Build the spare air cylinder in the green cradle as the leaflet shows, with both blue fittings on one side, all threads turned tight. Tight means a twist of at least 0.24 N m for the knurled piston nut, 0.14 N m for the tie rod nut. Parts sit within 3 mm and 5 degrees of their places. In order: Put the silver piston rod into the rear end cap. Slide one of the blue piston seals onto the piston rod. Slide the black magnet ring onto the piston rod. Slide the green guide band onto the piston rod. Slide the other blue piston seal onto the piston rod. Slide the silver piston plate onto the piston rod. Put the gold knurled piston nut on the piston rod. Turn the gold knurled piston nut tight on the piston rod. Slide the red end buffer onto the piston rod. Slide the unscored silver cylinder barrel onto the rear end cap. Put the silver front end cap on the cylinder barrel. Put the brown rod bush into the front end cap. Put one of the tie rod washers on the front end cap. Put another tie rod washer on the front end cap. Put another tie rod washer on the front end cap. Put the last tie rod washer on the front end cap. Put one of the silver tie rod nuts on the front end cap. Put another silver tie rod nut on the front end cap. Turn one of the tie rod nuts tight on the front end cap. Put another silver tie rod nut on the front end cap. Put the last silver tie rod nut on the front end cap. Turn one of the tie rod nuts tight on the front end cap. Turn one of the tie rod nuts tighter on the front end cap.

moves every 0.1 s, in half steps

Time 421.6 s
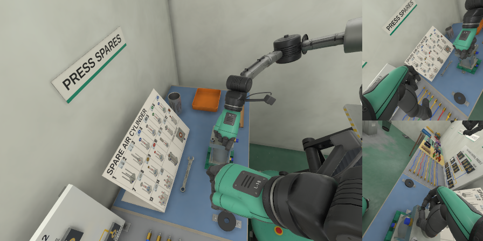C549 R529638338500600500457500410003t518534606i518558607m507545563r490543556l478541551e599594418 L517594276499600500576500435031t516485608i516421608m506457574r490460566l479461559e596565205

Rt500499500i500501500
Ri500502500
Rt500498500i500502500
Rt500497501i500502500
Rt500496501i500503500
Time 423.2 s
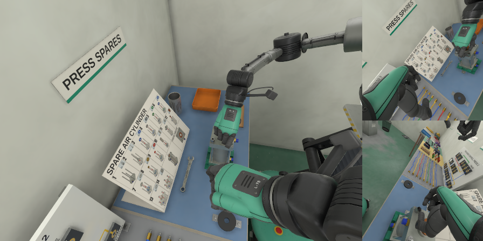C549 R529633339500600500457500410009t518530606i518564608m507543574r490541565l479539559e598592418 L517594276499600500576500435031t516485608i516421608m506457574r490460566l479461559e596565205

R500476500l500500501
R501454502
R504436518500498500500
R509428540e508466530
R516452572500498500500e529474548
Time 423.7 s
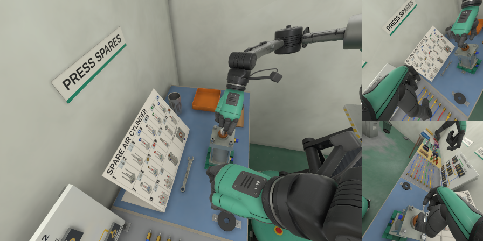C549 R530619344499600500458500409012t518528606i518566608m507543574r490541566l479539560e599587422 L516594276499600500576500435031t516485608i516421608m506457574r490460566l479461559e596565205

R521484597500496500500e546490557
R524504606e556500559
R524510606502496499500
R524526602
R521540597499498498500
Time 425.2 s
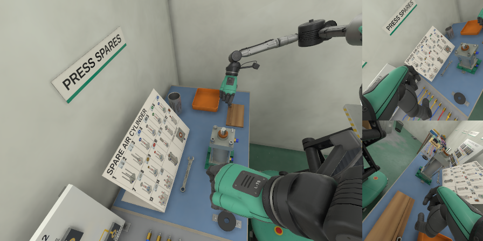C549 R548660418500600499465499406012t518528606i518566608m507543574r490541566l479539560e634592444 L517594276499600500576500435031t516485608i516421608m506457574r490460566l479461559e596565205

R517568579500498500500
R518566572502496499500
R513554552
R508542530
R503522510
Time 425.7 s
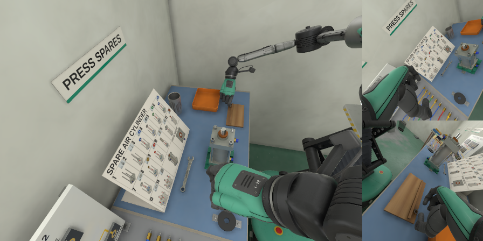C549 R552675433500600500466500406012t518528606i518566608m507543574r490541566l479539560e632597441 L517594277499600500576500435031t516485608i516421608m506457574r490460566l479461559e596565205

R499506503
hold
hold
R502512499500504500500
R502524499500508500500
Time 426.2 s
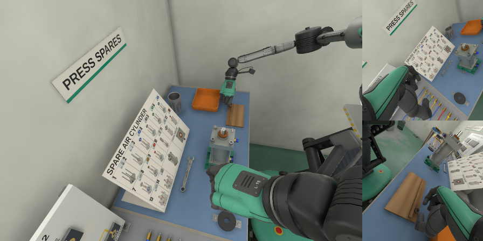C549 R551677433500600500464500407012t518528606i518566608m507543574r490541566l479539560e632598441 L517594276499600500576500435031t516485608i516421608m506457574r490460566l479461559e596565205

R502530499498508501500
R500528500
R500524500500502500500
R501520497
R502512499
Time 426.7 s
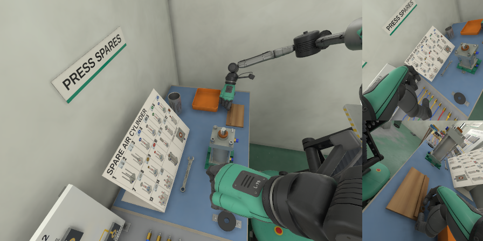C549 R551683432500600500462500408011t518528606i518565607m507543574r490541566l479539560e631601438 L517594276499600500576500435031t516485608i516421608m506457574r490460566l479461559e596565205

hold
hold
Rt499500501i499501501
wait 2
R500502500t500502501i500498501
Rt500505500i500496500
Ri500495500
Ri500495500
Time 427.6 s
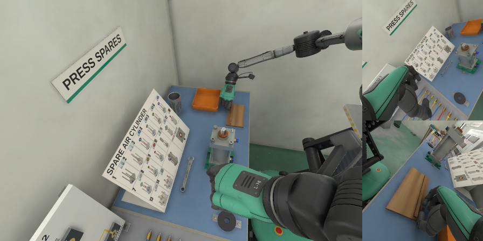C549 R551683432500600500462500408006t517532606i518562607m507543574r490541566l479539560e631601438 L517594276499600500576500435031t516485608i516421608m506457574r490460566l479461559e596565205

Ri500496500
Rt500501500i500496500
Rt500498500i500499500
Rt500501499i500498499m500500499r500500499l500501499
Rt501504498i501496498m500500497r500500497l501500497
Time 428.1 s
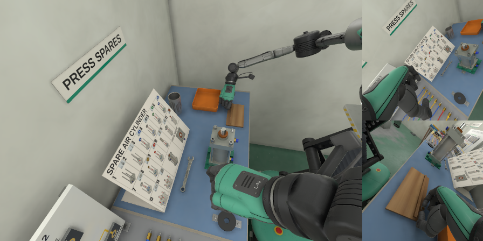C549 R551683432500600500462500408004t517532606i518559607m507543573r490541566l479539560e631601438 L517594276499600500576500435031t516485608i516421608m506457574r490460566l479461559e596565205

Rt501505498l501500497
Rt501505498i501494498m500500497r500500497l501500497
Rm500500497r500500497l501500497
R501500502m500500497
R501492502t500505498m500500497r500500497l500500498
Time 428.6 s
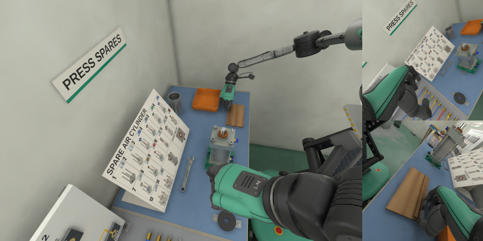C549 R551683432500600500462500408002t518534605i518558607m507543568r490540561l480539555e631601438 L517594276499600500576500435031t516485608i516421608m506457574r490460566l479461559e596565205

R501482502m500500497l500500498
R500476500t500503499i501496499m500500497r500501497l500501498e506484513
R500478500t500501499i500498499m500501498
R499486498r499502499l500501500
R500494500m500501501r499501501
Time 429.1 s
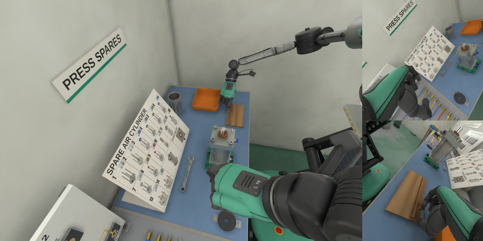C549 R552679433500600500461500408002t517534606i518558608m507544565r490541558l479540553e632599441 L517594276499600500576500435031t516485608i516421608m506457574r490460566l479461559e596565205

Rt500501500
hold
R502500499
R514500493
R529502486
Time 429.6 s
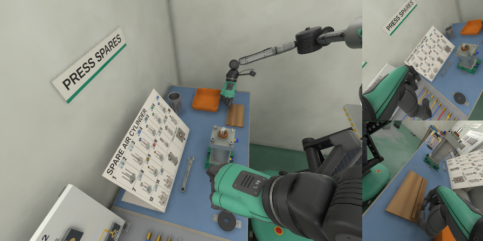C549 R553678432500600500462500408003t517534606i518558608m507544566r490542559l479540553e634598441 L516594277499600500576500435031t516485608i516421608m506457574r490460566l479461559e596565205

R538502481
R541502479
R538506483
R530512485
R518518491
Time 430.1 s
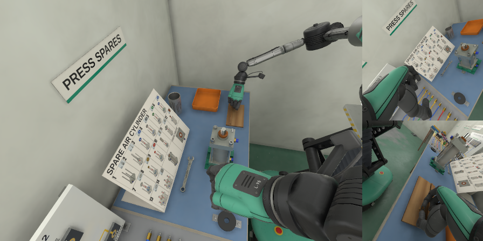C549 R562680427500600500461500408003t517534606i518558608m507544566r490542559l479540553e643596444 L517594276499600500576500435031t516485608i516421608m506457574r490460566l479461559e596565205

R507520496
hold
hold
R500500500
hold
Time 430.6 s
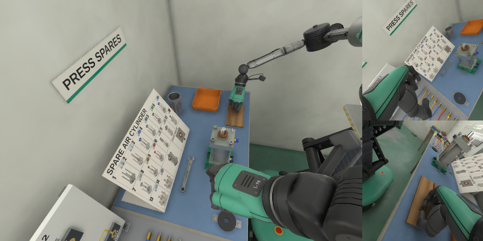C549 R563683427500600500462500408003t517534606i518558608m507544566r490542559l479540553e643597444 L517594276499600500576500435031t516485608i516421608m506457574r490460566l479461559e596565205

hold
R500500500
R500502500m500500501l500500501
Rt500501500i500499500l500500501
Rt500499500i500501500m500500499l500500499
Rt500498500i500502500m500500499l500500499
Rt500498500i500502500
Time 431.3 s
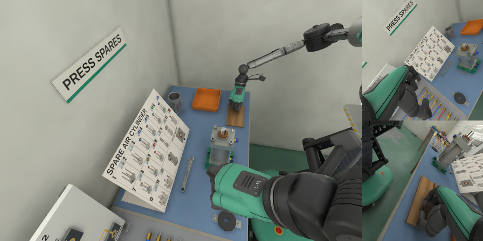C549 R563683427500600500462500408005t517532606i518560607m507544565r490542559l478540553e643598444 L517594276499600500576500435031t516485608i516421608m506457574r490460566l479461559e596565205

Rt500497500i499503500
Rt500495500i499505500
Rt500495501i499505501
Ri499504501
Rt500498501
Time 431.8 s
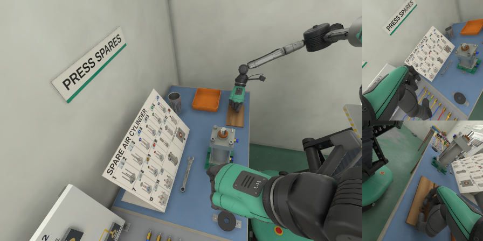C549 R563683426500600500462500408012t517528606i518565607m507544565r490542559l478540553e643598444 L517594276499600500576500435031t516485608i516421608m506457574r490460566l479461559e596565205

hold
R501500502500506500500
R501500502500510500500t500501500m499499509r500498507l501499507
R502500499500512500500i500498499l501499506
R502500499500512500500t500504498i501495498m500500504r500499503l501500503
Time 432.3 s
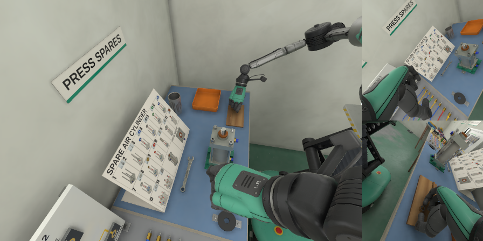C549 R564683426500600500455500411011t517528606i518565607m506543573r490540565l479539559e645597444 L517594276499600500576500435031t516485608i516421608m506457574r490460566l479461559e596565205

R500500500500512500500t500506498i501494498m500500497r500500497l501500497
R500498500500512500500t500500501i500502501m500500501r500500501l500500501
R502498499500510500500i499504502l500500502
R503498501500510500500t500497501m500500502r500500502l500500502
R500498500500512500500m500501501r500500501l500500501
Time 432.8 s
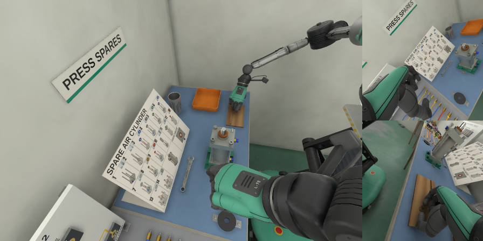C549 R564683427500600500446500416010t517529606i517565608m506543573r490540565l478539559e647596445 L517594276499600500576500435031t516485608i516421608m506457574r490460566l479461559e596565205

R500500500500512500500
R502500499502512499500m500500501
R502498499502510499500
hold
hold
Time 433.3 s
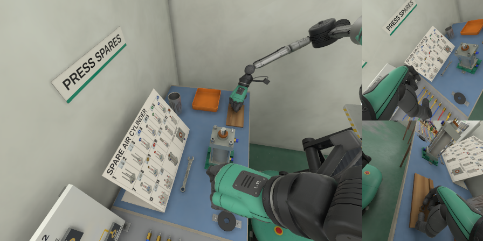C549 R564683427500600500439501421011t517529606i517565608m506543574r490540566l478539559e649595446 L517594276499600500576500435031t516485608i516421608m506457574r490460566l479461559e596565205

R500500500
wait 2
R502500499498504501500
R502500499498506501500
R502500499500508500500
R502502499500508500500
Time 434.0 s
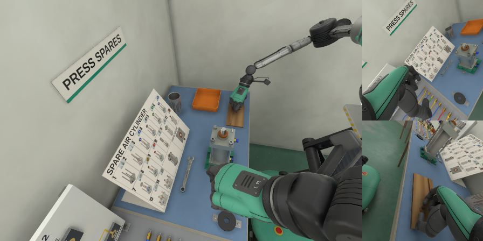C549 R564683426500600500435500424011t517529606i517565608m506543574r490540566l478539559e650594446 L517594276499600500576500435031t516485608i516421608m506457574r490460566l479461559e596565205

R502502499
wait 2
Rt500505500i501495500
hold
Ri500495500
Ri500495500
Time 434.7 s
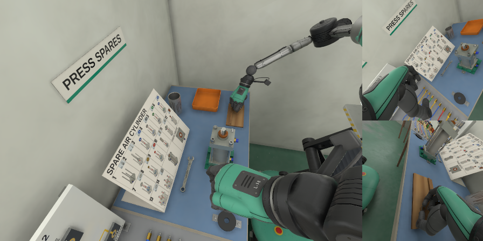C549 R564683426500600500435500424004t517533606i518561608m506543574r490540566l478539559e650594446 L517594276499600500576500435031t516485608i516421608m506457574r490460566l479461559e596565205

Rt500501500i500495500
Rt500497500i500499500
Rt500500499i500499499m500500499r500500499l501500499
Rt501504498i501497498m500500497r500500497l501500497
Ri501495497
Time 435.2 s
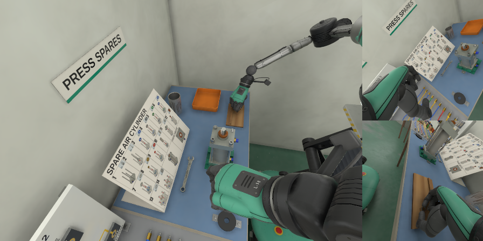C549 R564683426500600500435500424003t517533606i518558607m506543573r490540565l479539558e650594446 L517594276499600500576500435031t516485608i516421608m506457574r490460566l479461559e596565205

Rt501504498m500500497r500500497l501500497
Rt500505498i501494498m500500497r500500497l501501498
Rm500500497l501501498
R500494500m500500497r500500497l500500498
R500486500m500500497l500500498
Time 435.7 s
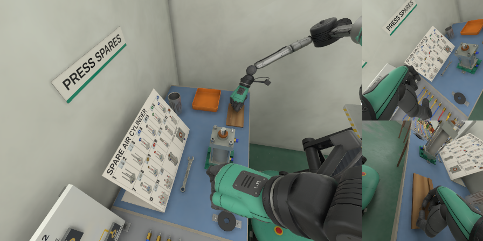C549 R565683426500600500435500424002t518534606i519558608m506543568r490540560l479540554e651594446 L517594276499600500576500435031t516485608i516421608m506457574r490460566l479461559e596565205

R500478500i501494497m500500497r500501497l500500498
R500476500
R500482500m500500497r500501498l500501498e501484506
R500490500
hold
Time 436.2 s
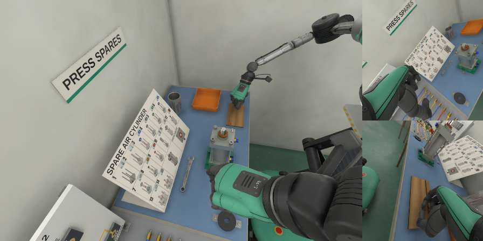C549 R564678426500600500435500424002t518534606i519558608m506543564r490541557l478541551e651590448 L517594276499600500576500435031t516485608i516421608m506457574r490460566l479461559e596565205

Rm500501499r500502499l500501499
hold
R498490496500502500500
R496476488500504500500
R487462470500510500500
R478454446500520500500
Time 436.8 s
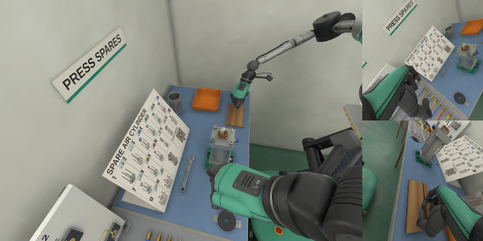C549 R563674423500600500432500427002t518534606i519558608m506544563r490542556l478542551e652588449 L517594277499600500576500435031t516485608i516421608m506457574r490460566l479461559e596565205

R471448428500528500500
R469446419500532500500
R467446420500532500500
R467446420500532500500
R467446420500532500500
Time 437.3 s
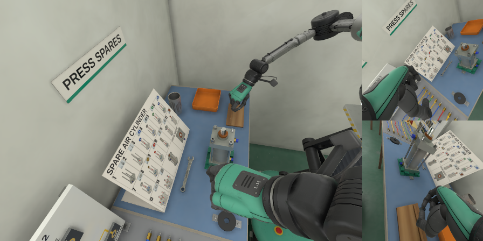C549 R555661404500600500416499446002t518534606i519558608m506544563r490542556l478542551e648588449 L517594276499600500576500435031t516485608i516421608m506457574r490460566l479461559e596565205

R467446420500532500500
R465446421500532500500
R465446421500532500500
R468448422500532500500
R468446422500532500500
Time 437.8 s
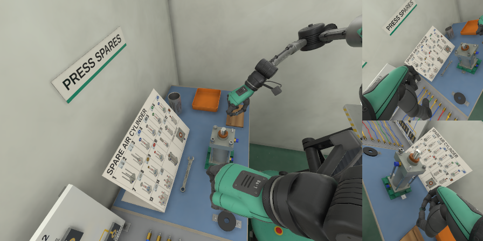C549 R545645380499600500403499476002t518534606i519558608m506544563r490542556l478542551e634597442 L517594276499600500576500435031t516485608i516421608m506457574r490460566l479461559e596565205

R467446420500532500500e416526448
R467446420500532500500e411518439
R467450425500530500500e413512434
R471454428499528498500
R479472445499522498500
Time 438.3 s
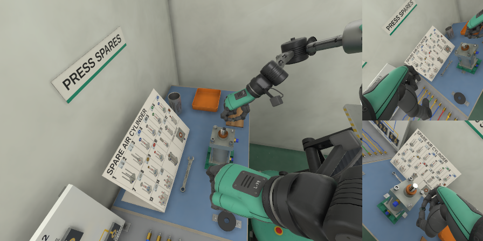C549 R536631359500600500400500505002t518534606i519558608m506544563r490542556l478542551e611602425 L517594276499600500576500435031t516485608i516421608m506457574r490460566l479461559e596565205

R488502472500512500500
R496518491
hold
hold
hold
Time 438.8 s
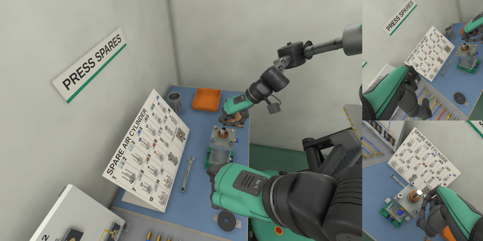C549 R534632355500600500401500510002t518534606i519558608m506544563r490542556l478542551e608603421 L517594277499600500576500435031t516485608i516421608m506457574r490460566l479461559e596565205

hold
R504506496
R508514494
R510516493
R508514494
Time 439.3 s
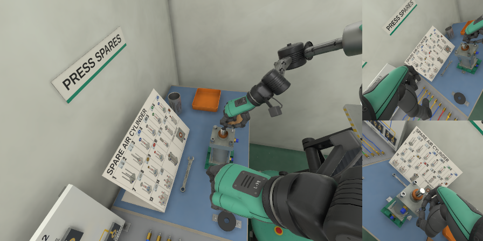C549 R535634354500600500401500510002t518534606i519558608m506544563r490542556l478542551e608604421 L517594276499600500576500435031t516485608i516421608m506457574r490460566l479461559e596565205

hold
R502502499
hold
hold
R497504504
R496510506
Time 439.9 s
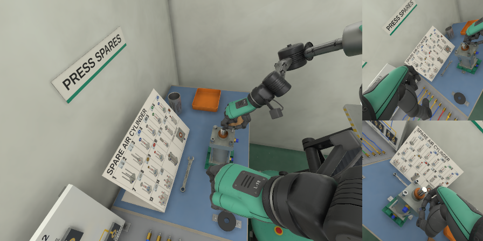C549 R536636354500600500400500510002t518534606i519558608m506544563r490542556l478542551e609605421 L517594276499600500576500435031t516485608i516421608m506457574r490460566l479461559e596565205

R496510506
R497508504
R499508503
R501506502
R501502502
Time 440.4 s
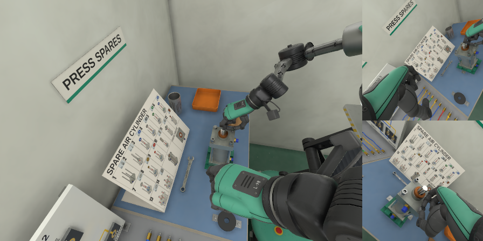C549 R535638354500600500400500510002t518534606i519558608m506544563r490542556l478542551e610606421 L516594276499600500576500435031t516485608i516421608m506457574r490460566l479461559e596565205

hold
R501500502
hold
Rt500506498i501492496m500501500
R501504502t500507497i501491495
R501506502500502500500
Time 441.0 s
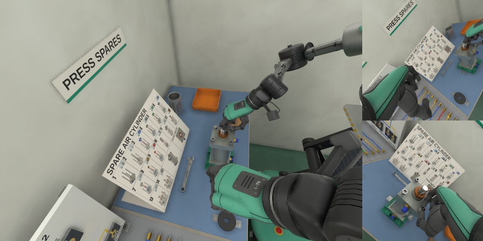C549 R535638354499600500401499510003t518534606i518557607m506545563r490542556l478542551e610606421 L517594276499600500576500435031t516485608i516421608m506457574r490460566l479461559e596565205

R503506501502518499500t500508496i502491495
R503506501501536497500
R504506503499562498500
R504506503499578498500e471516438
R503506501501568497500
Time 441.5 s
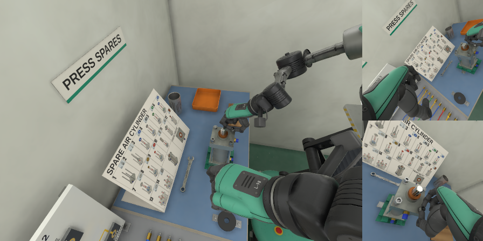C549 R535639355499600500416500555003t518534606i519557607m506545563r490542556l478542551e605609412 L517594276499600500576500435031t516485608i516421608m506457574r490460566l479461559e596565205

R503504501502550499500
R503504501502540499500
R501504497499538498500e479492472
R502506495499542498500e445428503
R504506494501558497500
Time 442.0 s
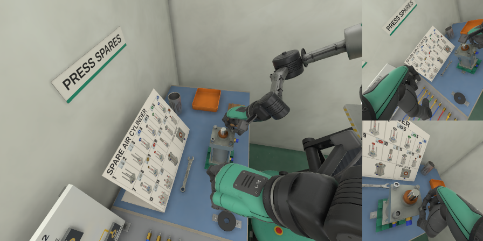C549 R536639354499600500445499584001t516535605i519557606m506545563r490542556l478542551e597604404 L517594277499600500576500435031t516485608i516421608m506457574r490460566l479461559e596565205

R505506497500578496500
R504504498501588497500
R504504498503590496500
R505504497503584496500e473442442
R504504498501572497500t501505498i500494498e483462453
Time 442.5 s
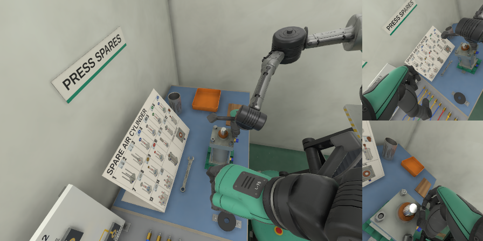C549 R536638354499600502521498598002t517535605i519557606m506545563r490542556l478542551e583577393 L517594276499600500576500435031t516485608i516421608m506457574r490460566l479461559e596565205

R504500498499542498500t500502499i500498499e491478473
R504498498496512497500t499500500i500501500e496484493
R504498498497484499500t499499500e498472505
R504500500498464501500t499498500i500501500e497458513
R503500501497440499500t500497501i500502500
